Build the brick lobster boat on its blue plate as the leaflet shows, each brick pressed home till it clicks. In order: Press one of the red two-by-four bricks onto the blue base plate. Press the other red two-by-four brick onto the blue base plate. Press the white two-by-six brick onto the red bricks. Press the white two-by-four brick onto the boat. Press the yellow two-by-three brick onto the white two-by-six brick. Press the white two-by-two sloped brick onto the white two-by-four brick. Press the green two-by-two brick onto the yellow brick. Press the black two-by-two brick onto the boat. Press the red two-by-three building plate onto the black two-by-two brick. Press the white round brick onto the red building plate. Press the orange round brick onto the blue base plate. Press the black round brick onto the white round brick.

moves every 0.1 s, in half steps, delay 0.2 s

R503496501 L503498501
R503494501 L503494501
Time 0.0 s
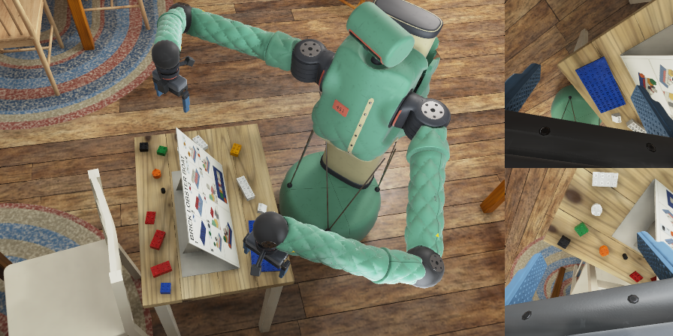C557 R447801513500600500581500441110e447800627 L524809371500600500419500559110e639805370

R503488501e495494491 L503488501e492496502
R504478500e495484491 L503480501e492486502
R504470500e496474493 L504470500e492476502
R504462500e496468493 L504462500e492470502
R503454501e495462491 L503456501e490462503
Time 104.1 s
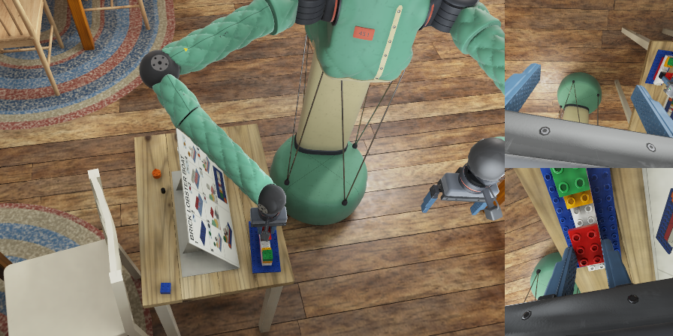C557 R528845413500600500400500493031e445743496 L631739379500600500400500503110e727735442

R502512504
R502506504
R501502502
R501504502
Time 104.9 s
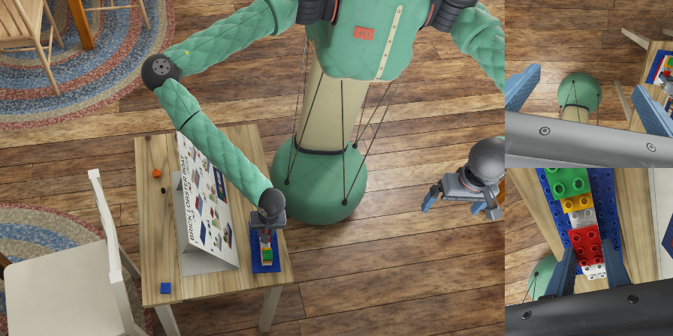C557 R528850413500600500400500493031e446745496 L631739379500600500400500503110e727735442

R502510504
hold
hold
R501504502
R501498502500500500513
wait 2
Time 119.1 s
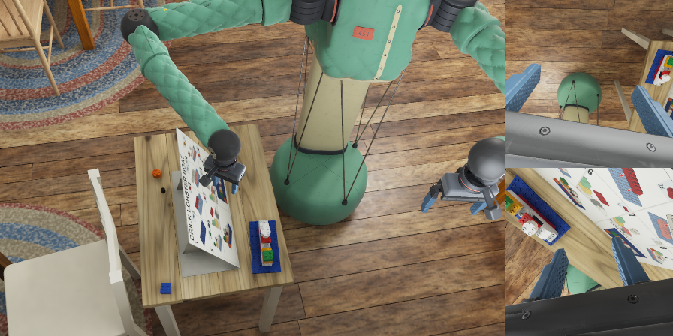C557 R488799431500600500410500543053e425737542 L630739379500600500400500503110e727735442

R384466551
R384478554
R384492563
R389508569
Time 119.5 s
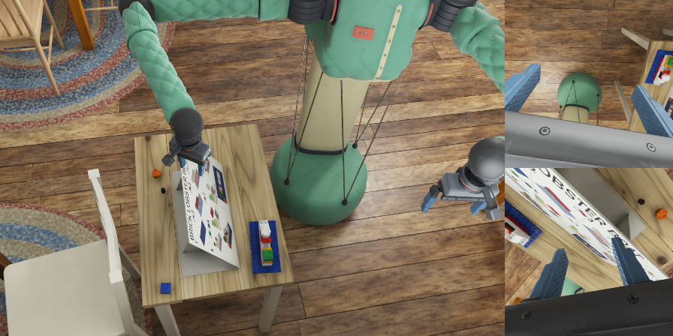C557 R466792440500600500410500543053e422734558 L630739379500600500400500503110e727735442

R401530574
R412548577e502496572 Le485502497
R426568578e502500563
R443586576
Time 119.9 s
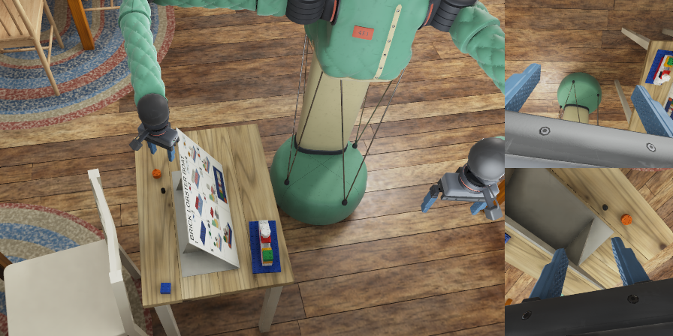C557 R440798457500600500410500543053e422731583 L630739379500600500400500503110e727736442

R457604571
R472610563
R481618553
R489618542e496510484
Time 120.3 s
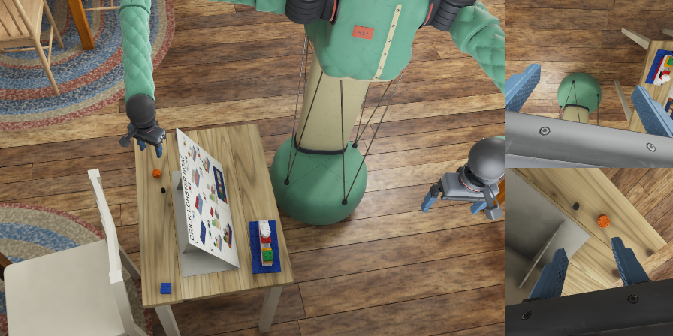C557 R430820472500600500409500543053e423729594 L631739379500600500400500503110e727736442

R495618532
R501604522
R502588517
R502564508
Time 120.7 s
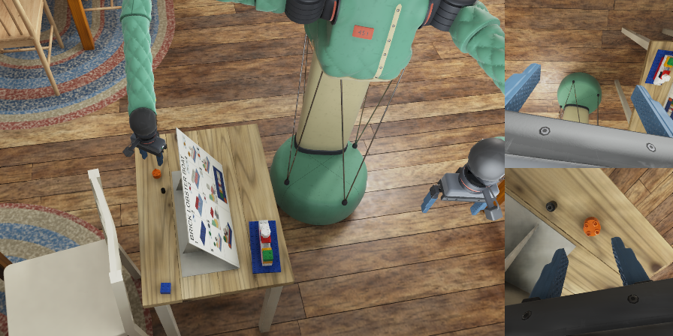C557 R428842478500600500410500543053e423730593 L630739379500600500400500503110e727736442

R503542505
R502526504
R501510502
hold
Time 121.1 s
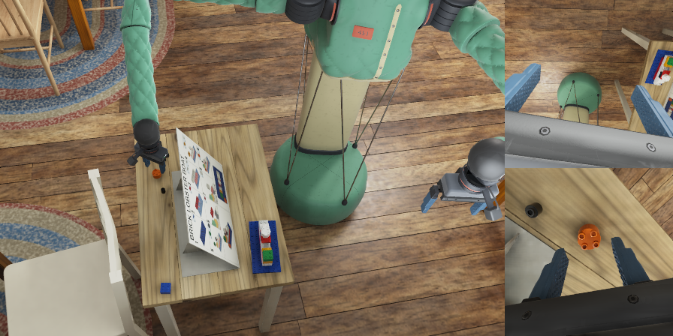C557 R428856480500600500410500543053e422731587 L630739378500600500400500503110e727736442

hold
hold
R501510502500502500500
R501526502500504500500
R503532501
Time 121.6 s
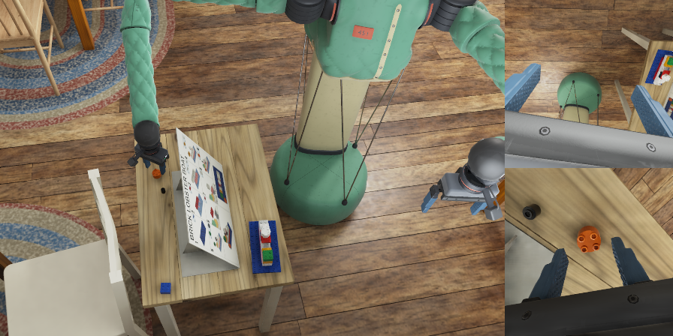C557 R428857480500600500410500543053e422732586 L631739379500600500400500503110e727736442

R503530501500502500460
R501518502500500500460
R501506502500500500460
R502498504500500500460
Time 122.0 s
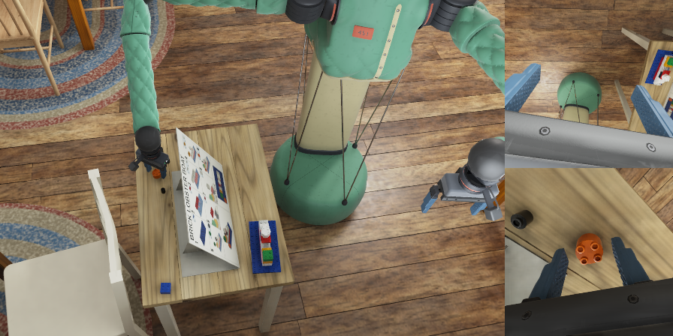C557 R428864480500600500410500544050e422733582 L630739378500600500400500503110e727736442

R504496503498500501469
hold
R503498501500500500500
hold
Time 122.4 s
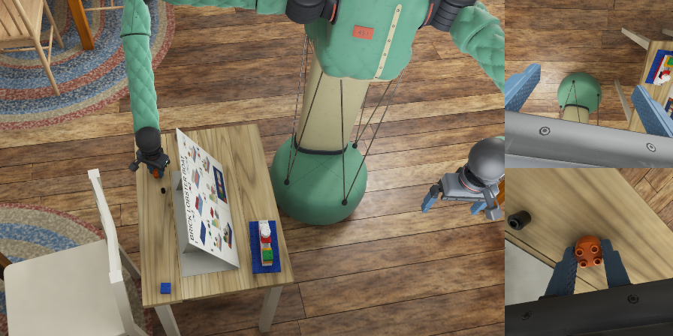C557 R428865480500600500410500544030e422733582 L631739379500600500400500503110e727735442

R501496502
hold
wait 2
R503482501
R503464501
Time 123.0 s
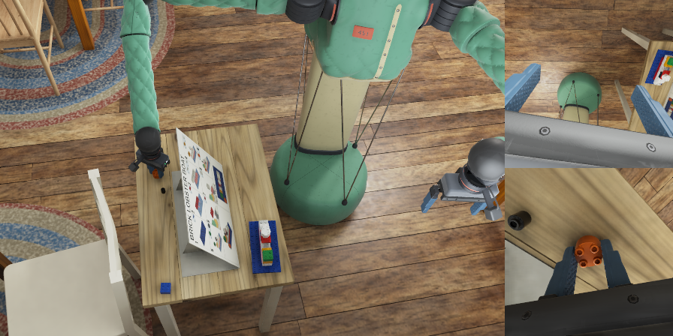C557 R428865480500600500410500544030e422733582 L630739379500600500400500503110e727736442

R501434497500496500500
R499408494500490500500e500496525
R501384481500480500500e502498524
R504374473500474500500e502500512
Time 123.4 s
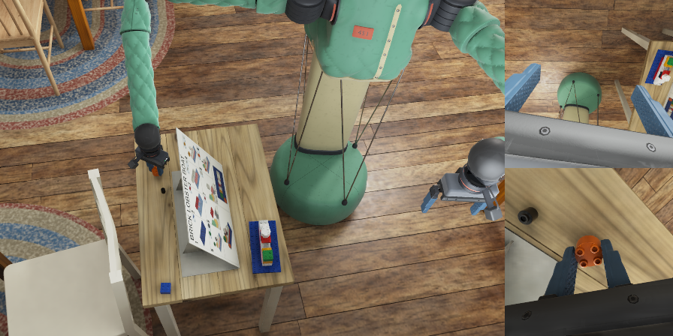C557 R428858479500600500410500543030e422732585 L630739378500600500400500503110e727736442

R508374459500470500500e500502491
R513376448500468500500
R520382437500466500500
R528388430500464500500
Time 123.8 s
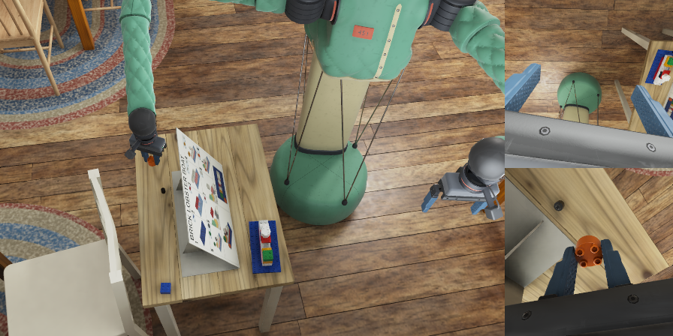C557 R429833474500600500404500527030e423731592 L631739379500600500400500503110e727736442

R537400425502464499500
R548404420500462500500
R560418418500462500500
R571428416500462500500
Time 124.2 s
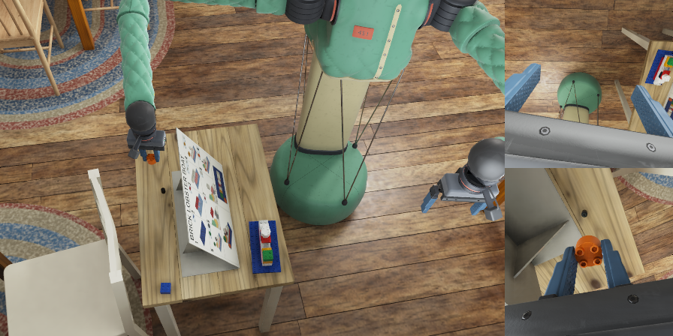C557 R435807456500600500400500498030e422732580 L630739378500600500400500503110e727736442

R581440415501462502500
R590452418500460500500
R599464422500460500500e513506381
R605474425498460501500e518504381
